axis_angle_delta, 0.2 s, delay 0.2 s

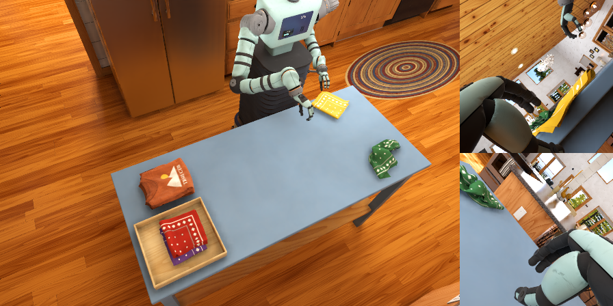R 545 -202 1011, 25 5 -97, 95 17 26, 31, tips 12 17 104, 18 61 105, 3 62 105. L 302 137 848, 75 -30 -58, -54 22 -81, 56, tips 13 -5 104, 18 -74 106, 3 -74 105. Base. Camera 1244 -979 2098, -50 27 -82, 44 90 3

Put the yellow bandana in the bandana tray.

right position: 0.0 -0.1 0.1; rotation: -0.61 -0.69 -0.40 0.3; gripper: 3.1; thumb: 0.0 0.0 0.0; index: 0.0 0.0 0.0; middle: 0.0 0.0 0.0
left position: 0.0 0.0 -0.4; rotation: -0.91 -0.42 0.01 0.6; thumb: 0.0 0.0 0.0; index: 0.0 0.0 0.0; middle: 0.0 0.0 0.0
base: 0.0 0.0 0.0
